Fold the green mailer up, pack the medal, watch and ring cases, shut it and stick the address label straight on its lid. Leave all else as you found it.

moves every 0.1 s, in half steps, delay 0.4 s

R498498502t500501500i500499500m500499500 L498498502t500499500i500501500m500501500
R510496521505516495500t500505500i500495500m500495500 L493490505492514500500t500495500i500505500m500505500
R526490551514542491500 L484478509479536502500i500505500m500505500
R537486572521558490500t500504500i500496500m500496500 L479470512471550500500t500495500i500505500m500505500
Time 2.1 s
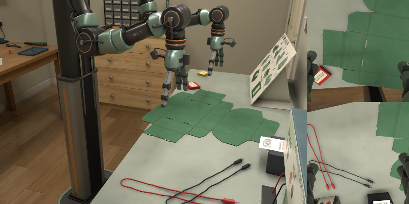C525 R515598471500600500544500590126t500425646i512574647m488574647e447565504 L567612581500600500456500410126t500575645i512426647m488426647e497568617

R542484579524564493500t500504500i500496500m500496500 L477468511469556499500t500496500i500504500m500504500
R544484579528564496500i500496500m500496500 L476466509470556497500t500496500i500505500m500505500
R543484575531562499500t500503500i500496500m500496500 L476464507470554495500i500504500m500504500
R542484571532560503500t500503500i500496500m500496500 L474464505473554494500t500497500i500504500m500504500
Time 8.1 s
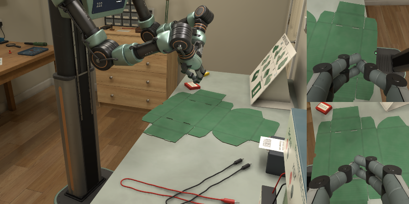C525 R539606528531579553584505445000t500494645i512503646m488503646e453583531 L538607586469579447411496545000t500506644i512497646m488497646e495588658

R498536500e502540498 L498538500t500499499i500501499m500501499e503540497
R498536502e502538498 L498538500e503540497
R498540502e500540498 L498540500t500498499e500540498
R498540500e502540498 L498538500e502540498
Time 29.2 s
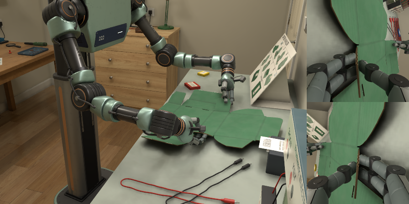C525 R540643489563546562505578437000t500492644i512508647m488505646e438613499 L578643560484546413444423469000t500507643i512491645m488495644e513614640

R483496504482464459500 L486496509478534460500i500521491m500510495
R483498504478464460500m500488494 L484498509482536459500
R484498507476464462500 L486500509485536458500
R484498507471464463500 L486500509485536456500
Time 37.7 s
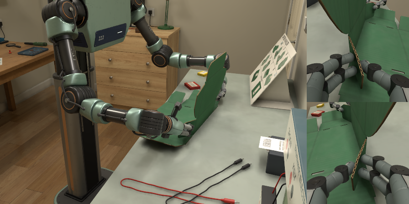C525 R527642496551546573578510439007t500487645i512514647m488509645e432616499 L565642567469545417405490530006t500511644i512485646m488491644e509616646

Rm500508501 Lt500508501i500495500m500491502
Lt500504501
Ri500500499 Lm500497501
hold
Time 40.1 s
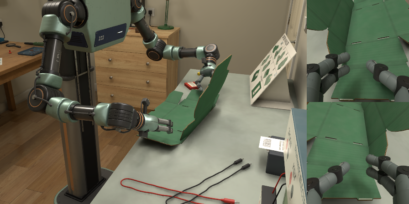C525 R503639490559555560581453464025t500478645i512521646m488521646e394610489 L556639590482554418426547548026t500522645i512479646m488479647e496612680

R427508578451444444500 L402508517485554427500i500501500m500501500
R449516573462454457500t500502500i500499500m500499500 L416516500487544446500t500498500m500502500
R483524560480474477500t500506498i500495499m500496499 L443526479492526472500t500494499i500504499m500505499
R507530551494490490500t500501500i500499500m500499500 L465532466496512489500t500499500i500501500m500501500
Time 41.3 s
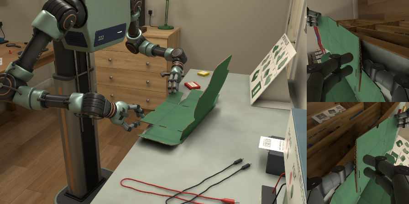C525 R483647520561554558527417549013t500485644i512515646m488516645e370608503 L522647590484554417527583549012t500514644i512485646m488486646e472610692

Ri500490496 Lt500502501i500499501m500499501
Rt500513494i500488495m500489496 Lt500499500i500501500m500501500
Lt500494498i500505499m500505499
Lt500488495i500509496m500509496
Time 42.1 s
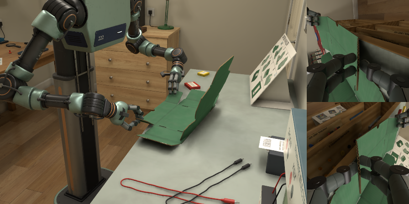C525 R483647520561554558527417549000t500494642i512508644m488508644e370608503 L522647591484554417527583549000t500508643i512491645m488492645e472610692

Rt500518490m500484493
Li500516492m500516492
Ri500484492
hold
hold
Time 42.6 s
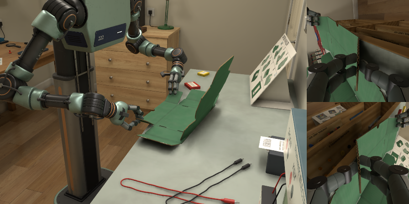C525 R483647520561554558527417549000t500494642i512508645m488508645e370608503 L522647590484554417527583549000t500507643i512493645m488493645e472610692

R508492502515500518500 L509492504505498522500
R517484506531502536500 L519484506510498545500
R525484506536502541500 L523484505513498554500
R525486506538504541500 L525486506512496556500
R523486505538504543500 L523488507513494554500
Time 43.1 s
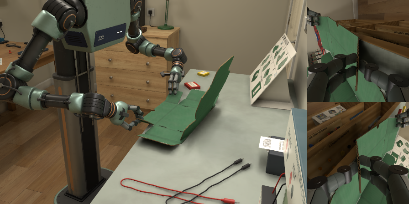C525 R484646520559554560531416545000t500494642i512508645m488508645e372609503 L522646591481554418521584550000t500507643i512493645m488493645e474611691

R521488505538506543500i500486493m500482491 L521488507515494554500
R521492505536510543500 L523492509515490554500i500513494m500519491
R521496505536514543500 L525496510513486552500
R521498505534518540500 L525498510514484550500
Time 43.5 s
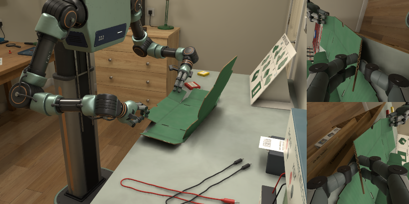C525 R488643521547552572554419523000t500494642i512507645m488509645e384616504 L527643592465551422491581558000t500507643i512494645m488492645e482613686

R521498505532520542500 L525496510515482551500
R520500502531520544500 L523498507517480551500
R518502500529520543500 L520500504520478547500
R515502495527522545500 L516500501523478546500
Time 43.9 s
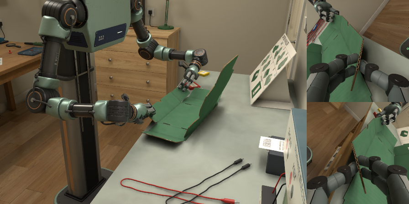C525 R493641522538542582579439494000t500494642i512506644m488510645e399621507 L533642594452542423453561563000t500507643i512495645m488491646e492615677

R514502493525524546500 L515502499525478546500
R512504492520524547500i500488494m500480490 L513502495527478545500m500521490
R510504492518522549500 L511502494529478543500
R508504493516522549500 L509504496530478539500
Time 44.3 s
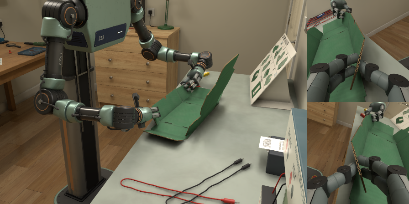C525 R498642521538536585591471471000t500494642i512506644m488510645e404622508 L538642595450536421426529561000t500507643i512495645m488491646e495615675

R508506493514524548500 L509504496533476538500
R507506495512526550500 L507506497535472538500
R505506497508528549500 L507506497535472534500
R505506497505526550500 L505506497538474533500i500511494m500521488
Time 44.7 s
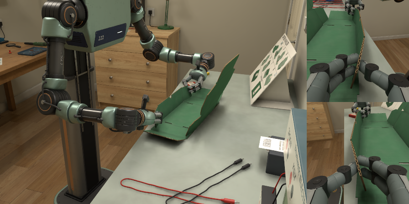C525 R500642520540537584588509454000t500494642i512506644m488510646e406622507 L541642594451537421414492550000t500507643i512495645m488491646e497616672

R505506497503524552500 L504506499540476531500
R505506497503526552500 L504506499540476531500
R502506498503526550500 L504508499540474533500
R502508498504528548500i500489495m500479489 L504508499538470533500
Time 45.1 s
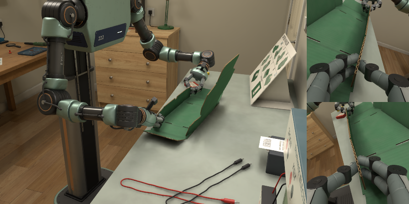C525 R502643518541544580569542441000t500494642i512506644m488510646e407622508 L543643593456545422413458526000t500507643i512495644m488491647e497615673

R505506497506530546500 L505506497534470530500
R507506497506530546500 L505506497534470530500
R509506496506530548500 L507506495536470532500
R511510494506528548500m500477487 L512510492538472533500t500482490i500511495m500524487
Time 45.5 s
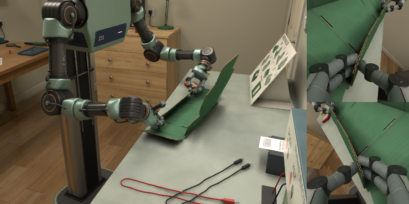C525 R504644518538556574536565433000t500494642i512506644m488510646e410623509 L545644592459555428424435494000t500507643i512494644m488491646e498616671

R516514493504526546500i500491496 L512516490536476531500i500509496m500526485
R511516494501516533500i500493497m500474486 L510516492526484520500i500507497m500526486
R507518497500508516500i500489494m500478490 Lt500479489i500511494m500523489
hold
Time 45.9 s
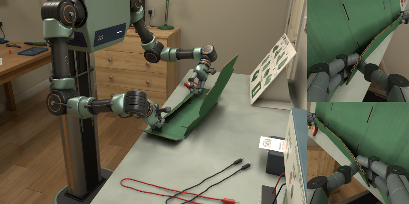C525 R505645517534563570502574433000t500494642i512504644m488513647e414623510 L546645591460562433442426466000t500507643i512496644m488488647e499617668

L505518497505496503500
hold
hold
L505518495
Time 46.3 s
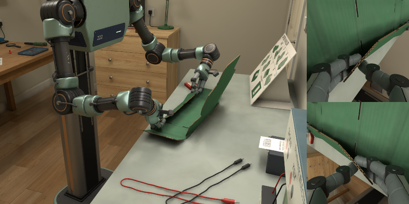C525 R506645517530566569485575435000t500492642i512502643m488515648e420623511 L546645591458566438453426453000t500508643i512498643m488486648e502617662

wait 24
R504520499491494484500 L500514498491506484500
R500520500484484460500 L497512503475516466500
R498520502481480449500 L492508507467522456500
R493518503481476449500 L488502508467524456500
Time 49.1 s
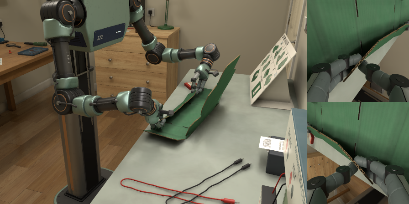C525 R506645517530566569485575435000t500492642i512502643m488515648e420623511 L547645591458566438453425453000t500508643i512498643m488486648e502617662

R491516504485472449500 L488500510464530457500t500481490i500515492m500521490
R489512504486468452500 L492500508465534462500t500482490i500518490m500519490
R489510504486466450500i500485492m500484492 L493498505463534461500m500517492
R487508503487466448500i500483491m500486493 L493496505462534459500i500521489m500514493
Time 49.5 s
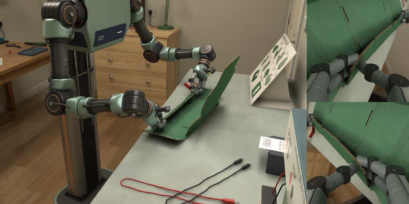C525 R506646516543561567521565427000t500493642i512505644m488510646e410624511 L546645591466561428427435479000t500506642i512494645m488489647e496616672

R487506505487468448500i500481490 L491494504464532459500i500522488
R486506507485466448500 L489494504464532457500i500523487m500511495
R486508507485466448500i500480489m500490495 L489494504464534457500
R492508507484466451500i500484492m500486493 L490494500466536460500
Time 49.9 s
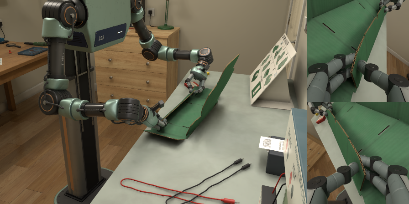C525 R505646517547551572555547431000t500494642i512508645m488507645e407623510 L545645592464551422412454510000t500506642i512491646m488493646e495616675

R513506507480458463500 L501492484480544463500i500524486
R538506506476452478500 L516492467495548468500
R553506512482456490500 L521494449500544480500
R549506517491466496500 L516498448504532491500t500483491m500515493
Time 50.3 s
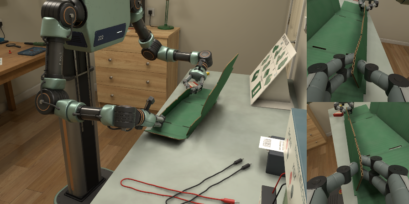C525 R502644518546539579584509447000t500493642i512509645m488506645e405622508 L542643594457539419411493544000t500506643i512491646m488493646e496615674

R519506515497486497500 L502498472501510496500m500519490
R487506512499506496500 L490496500497492495500t500482491i500517492m500523488
R468506507497514495500 L480496516497482495500
R466506505497514495500t500512494i500488495m500487494 L482498518497480497500m500521489
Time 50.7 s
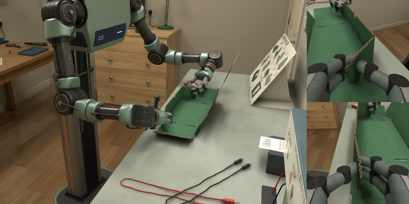C525 R510643519525546585596495474000t500494641i512508644m488508645e427622509 L545642587440545434429506570000t500506641i512492645m488487649e506617655

R479506502499510496500t500504498i500495498m500495498 L490500510498484498500t500489495i500511495m500515492
Rt500499500i500500499m500501500 Lt500501501i500501499m500504497
Rt500498500i500501500m500502500 Lt500510503i500495501m500497499
Lt500511503i500494501m500496499
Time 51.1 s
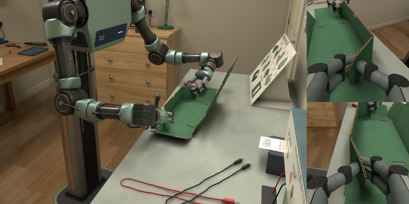C525 R507643519532546583594492467000t500495641i512509645m488509646e418623509 L544642590446545429424510565000t500505642i512492645m488490647e502617663

Lt500511503i500494501
Rt500497500i500503500m500503500 Lt500510502i500494500m500495500
Rt500488502i500508500m500508500 L498498502500500500500t500512501i500493500m500493500
Rt500485503i500509501m500508501 Lt500511501
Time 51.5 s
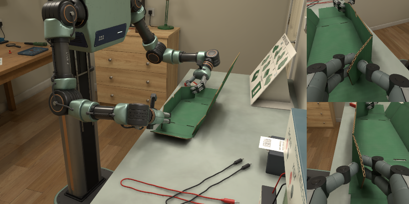C525 R506644519534546582594492466001t500493642i512511645m488511646e417623509 L544642590448545428422511562005t500510643i512489646m488488647e501617665

Rt500490503m500507501 Lt500503500
Ri500504501 Lt500497499
Rt500499501m500502500
R497498497500502502500 L497498503502498500500t500496499
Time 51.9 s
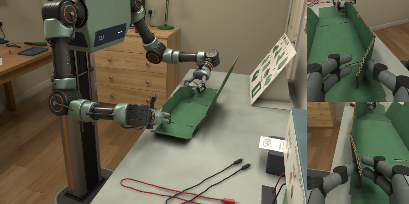C525 R506644519534546582594491466017t500483643i512517645m488517646e416623509 L544642590448545427422511562028t500526646i512481646m488481646e501617665

R489496485496512507500t500499500 L504494517508488500500t500498500
R480492471491522512500 L513490532515478499500
R475488464489528514500 L518488541518472500500
R476488462489528514500 L516488540518470500500
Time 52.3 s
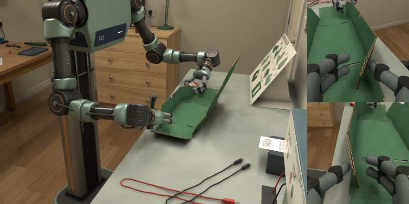C525 R506644519534546582593492465025t500479645i512520646m488521647e416623509 L544642590448546427422510562027t500523645i512480646m488479646e501617665

R478488462488528516500 L516490538518472500500
R481490467491526514500 L517490536518474500500
R488494479494516507500 L509492523510484500500
R493498492498506502500
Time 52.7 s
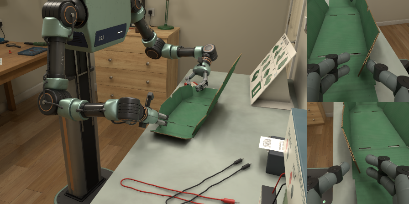C525 R502643511543556571586498449026t500478645i512520646m488521647e405620503 L548640598463555425411503546026t500522645i512479646m488479646e499611679

hold
L498500500500500500500
R505498497500498500500t500499500i500502500m500501500 L500500500t500505500i500495500m500495500
R538496484496488501500 L506500499502500498500t500509500i500491500m500491500
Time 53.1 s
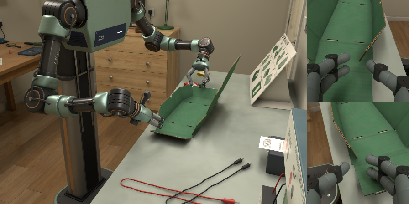C525 R499641506548562562579501438026t500478645i512520646m488521647e398617499 L550639603472561426406500535026t500522645i512479646m488479646e499606687

R576494472493478503500t500498500i500502500m500502500 L515500499t500504500i500496500m500496500
R594494482491472502500 L521502498502500498500t500509500i500490500m500491500
R587498505487474501500i500501500 L521502498t500504500i500495500m500496500
R564500543487480495500 L517498498502500498500t500511500i500488500m500488500
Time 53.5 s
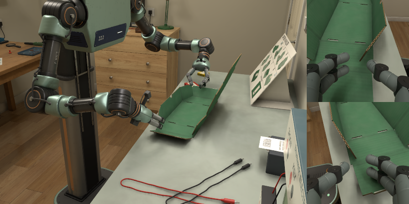C525 R502641505546563563581500441027t500477645i512521646m488521647e404619500 L551639603472562427406500535034t500526645i512476646m488475646e499606686

R539502574488486491500 L515498499504502499500t500503500i500496500m500496500
R530510588487492493500 L515498499t500510500i500490500m500490500
R528518586489496495500 L516500500502500498500t500504500i500497500m500496500
R526528586490498500500 L519500498505500497500t500511500i500489500m500489500
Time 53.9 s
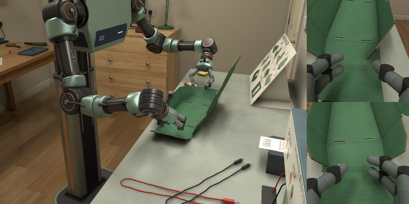C525 R521642506533568566590497457030t500476645i512523646m488523647e433619506 L556640602473563428406500535050t500534646i512467647m488468646e501608683

R522534577489498504500 L519500496t500503500i500496500m500496500
R512534548 L519500496502500498500t500510500i500489500m500490500
R502532517 L515500497502500498500t500516500i500484500m500484500
R496522499 L507498497t500523500i500480500m500477500
